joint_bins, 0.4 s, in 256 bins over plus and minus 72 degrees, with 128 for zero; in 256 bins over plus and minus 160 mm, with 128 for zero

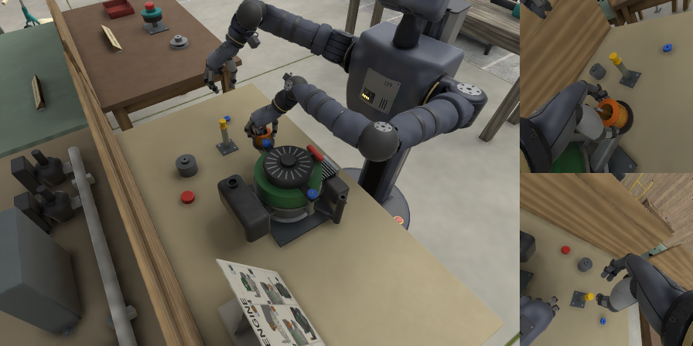R joints 117 60 -86 109 77 -97 66, 520 -301 1072, 0 0 -100, 94 -35 0, 34, tips 15 22 124, 24 71 126, 6 71 125, -10 40 66, -21 39 60. L joints 97 -3 -93 95 62 -69 68, 450 -199 897, 1 -1 -100, -79 61 -2, 54, tips 15 -11 124, 24 -81 125, 6 -80 125, -10 -42 56, -22 -42 51. Torso joints 569. Base. Camera 932 450 1639, -37 -53 -76, -78 62 -4

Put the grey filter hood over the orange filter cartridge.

123 128 126 125 124 134 125 173 128 112 128 128 144 128 128 144 128 128 128 128 128 128 128 130 128 131 128 131 126 126 166 128 128 128 128 126 128 128 126 128 128 129 133 128 130 133 128 128 128 128
